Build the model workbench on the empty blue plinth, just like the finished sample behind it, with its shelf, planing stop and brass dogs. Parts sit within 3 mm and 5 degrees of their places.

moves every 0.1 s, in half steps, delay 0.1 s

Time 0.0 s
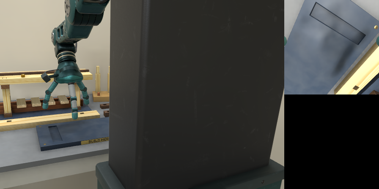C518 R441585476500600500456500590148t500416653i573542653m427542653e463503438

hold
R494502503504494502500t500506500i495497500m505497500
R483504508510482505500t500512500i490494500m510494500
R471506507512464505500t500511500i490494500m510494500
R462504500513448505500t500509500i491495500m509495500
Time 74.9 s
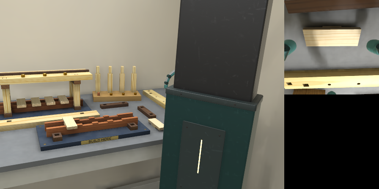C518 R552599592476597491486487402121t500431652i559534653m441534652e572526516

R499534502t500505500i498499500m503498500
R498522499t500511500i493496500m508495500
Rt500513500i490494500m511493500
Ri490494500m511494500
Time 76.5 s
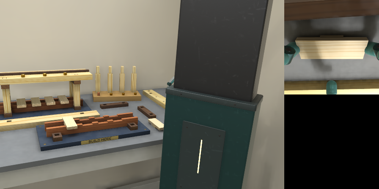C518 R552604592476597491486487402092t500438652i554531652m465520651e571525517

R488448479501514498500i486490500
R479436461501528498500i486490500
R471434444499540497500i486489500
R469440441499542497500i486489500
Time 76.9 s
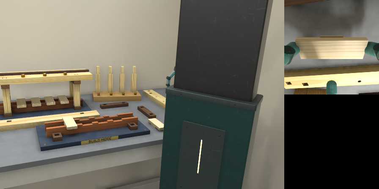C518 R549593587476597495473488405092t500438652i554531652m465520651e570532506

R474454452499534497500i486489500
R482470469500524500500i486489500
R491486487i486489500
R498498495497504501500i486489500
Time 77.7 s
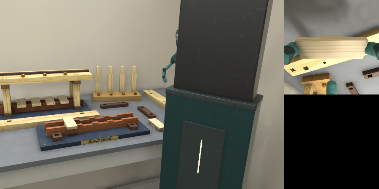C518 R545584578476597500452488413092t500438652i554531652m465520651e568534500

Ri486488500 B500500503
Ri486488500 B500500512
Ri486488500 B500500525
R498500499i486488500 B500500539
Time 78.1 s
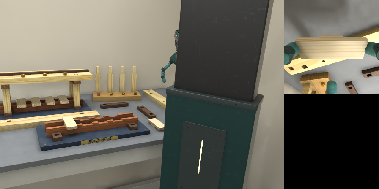C518 R541584577476597500454488412092t500438652i554531652m465520651e567534500

Ri487488500 B500500551
Ri487488500 B500500562
R498500499i487487500 B500500570
Ri487487500 B500500575
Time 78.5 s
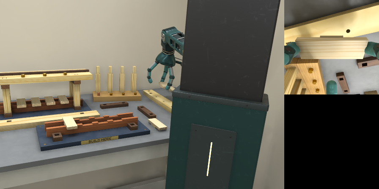C518 R520584571476597495470488405092t500438652i554531652m465520651e559534499

Rt499511500i487487500 B500500578
Rt499511500i487487500 B500500580
Rt499511500i487487500 B500500579
Rt499511500i487487499 B499500575
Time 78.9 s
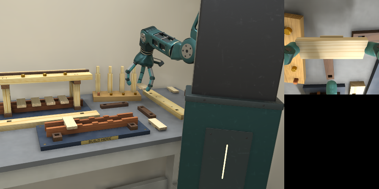C518 R494584557478597490492488401092t500438652i554531652m465520651e548534496

Rt499511500i487487499 B499500568
Rt499511500i487487500 B500500559
Rt499511500i487487500 B500500549
Rt499511500i487487500 B500500537
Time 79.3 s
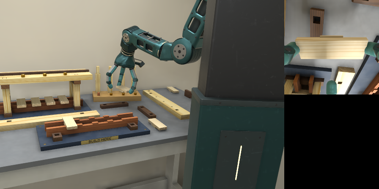C518 R476584542480597487510488401092t500438652i554531652m465520651e541534492

Rt499511500i487486500 B500500524
R501500502t499511500i488486500 B499500512
R502500504t499511500i488486500 B493500506
R503498501t499511500i488486500 B481500508
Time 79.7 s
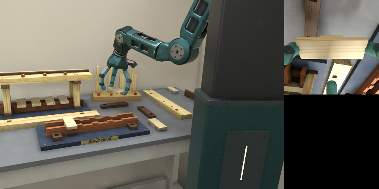C518 R472585538481597485514488402092t500438652i554531652m465520651e539534490

Rt499511500i488486500 B466500515
Rt499511500i488486500 B452499523
Rt499511500i488486500 B444499528
R499496489t499511500i488486500 B439498529
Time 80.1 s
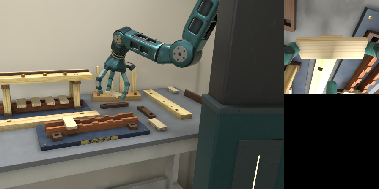C518 R470584515481597484520488403092t500438652i554531652m465520651e539534471

Rt499511500i488486500 B439498529
Rt499511500i489486500 B443498526
R500502506500500500500t499511500i489486500 B451499521
Rt499511500i489486500 B463499516
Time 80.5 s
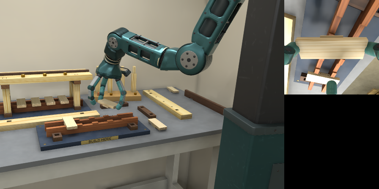C518 R469584483483597483527489404092t500438652i554531652m465520651e541534445

R500502506t499511500i489486500 B478500510
Rt499511500i489486500
Rt499511500i489486500
Rt499511500i489486500
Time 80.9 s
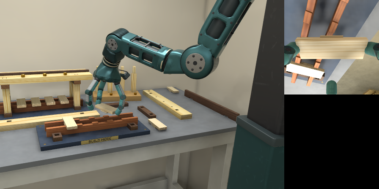C518 R469584476483597483529489405092t500438652i554531652m465520651e542534439

Rt499511500i489486500
Rt499511500i489486500
R502496493t499511500i489486500
Rt499511500i489486500
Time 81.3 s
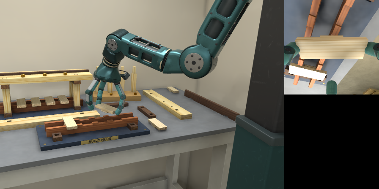C518 R469584476483597483529489405092t500438652i554531652m465520651e542534439

Rt499511500i489486500
Rt499511500i489486500
Rt499511500i489486500
Rt499511500i489486500
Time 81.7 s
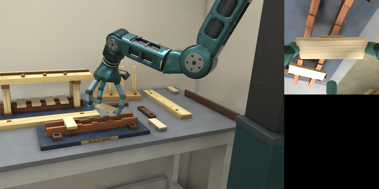C518 R469584477483597483529488405092t500438652i554531652m465520651e542534439

R489498497500506500500t499511500i489486500
R472500497500516500500t499511500i489486500
R446502497500528500500t499511500i489486500
R427504495501538502500t499511500i489486500
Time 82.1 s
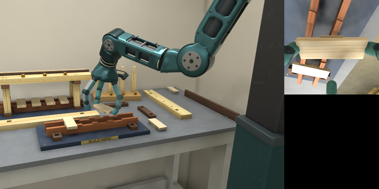C518 R464584476481597485518488402092t500438652i554531652m465520651e537532440

R422504494501540502500t499511500i489486500
R430504494501536502500t499511500i489486500
R453512497500524500500t499511500i489486500
R477522499500514500500t499511500i489486500
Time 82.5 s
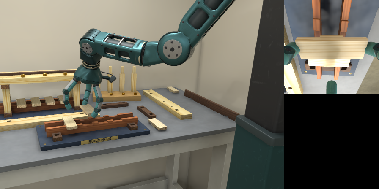C518 R449586475477597490494488401092t500438652i554531652m465520651e523525441

R494528500t499511500i489486500
R500524500t499511500i489486500
R502514499t499511500i489486500
Rt499511500i489486500
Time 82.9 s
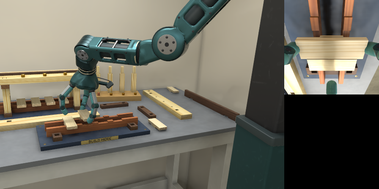C518 R448591475477597490492488401092t500438652i554531652m465520651e522523442

Rt499511500i489486500
R500500500t499511500i489486500
Rt499511500i489486500
Rt499511500i489486500
R500504500499500503500t499511500i489486500
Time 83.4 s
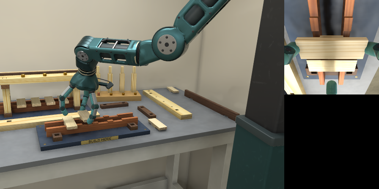C518 R448591475477597490492488401092t500438652i554531652m465520651e522523442

R500508500t499511500i489486500
R503510501t499511500i489486500
R501506502t499511500i489486500
R500506500t499511500i489486500
